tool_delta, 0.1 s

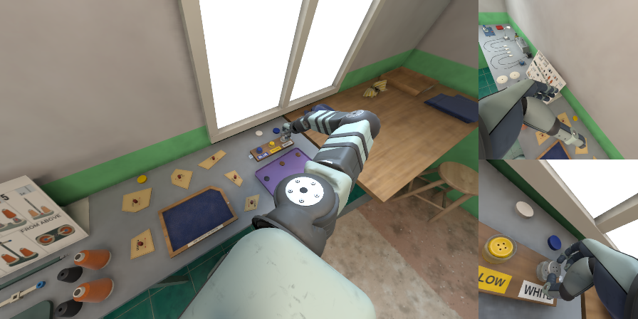R 259 660 639, 0 100 0, -15 0 99, 13, tips 14 20 91, 14 56 92, 6 36 58, -8 34 51. L -399 81 97, 7 56 82, 89 -40 20, 81, tips 13 10 103, 18 -89 104, 3 -89 105, -11 -90 102. Base. Head -50 54. Camera 707, 0 81 59, 100 0 0

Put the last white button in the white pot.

R500503502500500500497t500501499i500497499m500500500r500500500 L500500499500500500500 B500500500
